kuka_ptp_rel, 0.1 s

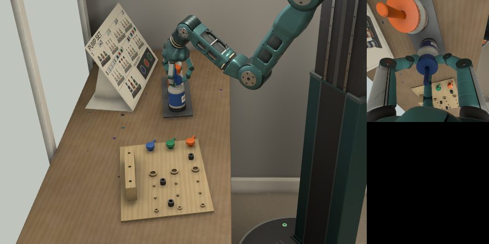R joints 62 21 101 -10 -81 -165, 286 -426 131, 3 -3 -100, -20 98 -4, 39, tips 0 -29 150, 23 13 150, -24 14 151. Torso joints 779. Base. Camera 1085 1072 1094, -40 -73 -56, -86 51 -5

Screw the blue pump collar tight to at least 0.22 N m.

PTP_REL {A1 -1.92, A2 1.56, A3 -2.67, A4 -8.23, A5 -4.28, A6 12.04}
GRIP(23.0)
SET_thumb({thumb_x 0.0, thumb_y -3.3, thumb_z 2.6})
SET_index({index_x 3.9, index_y 2.4, index_z 4.5})
SET_middle({middle_x -3.6, middle_y 1.7, middle_z 3.8})
